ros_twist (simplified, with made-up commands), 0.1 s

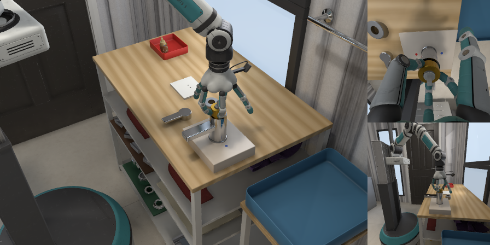R 520 -432 165, 0 0 -100, -91 -41 0, 41, tips 0 -28 146, 94 -30 143, 17 24 146, -17 23 146, -89 -29 145. Base. Camera -138 -1143 937, 45 61 -65, 78 -62 -4

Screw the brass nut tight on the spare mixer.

twist: {linear: {x: 0.000, y: 0.000, z: 0.000}, angular: {x: 0.02, y: -0.04, z: -1.91}}
gripper: {position: 0.026}
thumb: {thumb_x: 0.000, thumb_y: 0.000, thumb_z: 0.000}
index: {index_x: 0.000, index_y: 0.000, index_z: 0.000}
middle: {middle_x: 0.000, middle_y: 0.000, middle_z: 0.000}
ring: {ring_x: 0.000, ring_y: 0.000, ring_z: 0.000}
little: {little_x: 0.000, little_y: 0.000, little_z: 0.000}
cmd_vel: {linear: {x: 0.000, y: 0.000}, angular: {z: 0.00}}
